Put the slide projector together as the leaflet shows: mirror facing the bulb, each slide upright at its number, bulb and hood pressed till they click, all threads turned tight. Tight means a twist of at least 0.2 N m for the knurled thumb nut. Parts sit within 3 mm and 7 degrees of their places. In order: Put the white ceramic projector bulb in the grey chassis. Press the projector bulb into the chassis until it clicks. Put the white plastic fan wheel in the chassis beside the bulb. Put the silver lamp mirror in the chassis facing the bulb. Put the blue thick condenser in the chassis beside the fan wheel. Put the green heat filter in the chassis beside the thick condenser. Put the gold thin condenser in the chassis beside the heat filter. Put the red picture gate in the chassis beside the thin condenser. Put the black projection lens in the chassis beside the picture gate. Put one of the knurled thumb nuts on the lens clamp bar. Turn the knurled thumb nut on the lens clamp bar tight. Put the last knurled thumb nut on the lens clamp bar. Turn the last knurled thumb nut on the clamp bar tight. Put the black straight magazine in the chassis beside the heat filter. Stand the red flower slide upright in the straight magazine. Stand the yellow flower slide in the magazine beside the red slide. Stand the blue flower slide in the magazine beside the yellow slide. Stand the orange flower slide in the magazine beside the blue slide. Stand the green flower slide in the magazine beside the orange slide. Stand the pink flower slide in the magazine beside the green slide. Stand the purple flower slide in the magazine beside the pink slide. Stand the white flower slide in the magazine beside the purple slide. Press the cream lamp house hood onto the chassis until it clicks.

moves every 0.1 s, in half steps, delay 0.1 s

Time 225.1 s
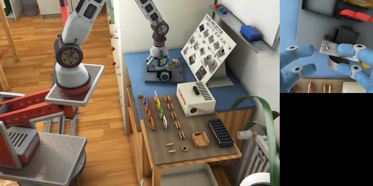C538 R522709576500600501598499522035t518474630i518525630m482526630r482474631e468571557

hold
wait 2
Rt500503500i500497500m500497500r500503500
Rt500504500i500495500m500495500r500505500
Rt500504500r500505500
Rt500503500i500495500m500495500r500505500
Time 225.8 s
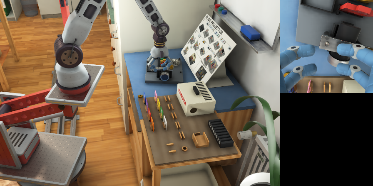C538 R522709574500600501598499522029t518477630i518522630m482522630r482478631e468571556

Rt500502500i500495500m500495500r500505500
Rt500502500i500495500m500495500r500505500
Rt500503500i500495500m500495500r500505500
Rt500504500i500495500m500495500r500505500
Rt500504500i500495500m500495500r500505500
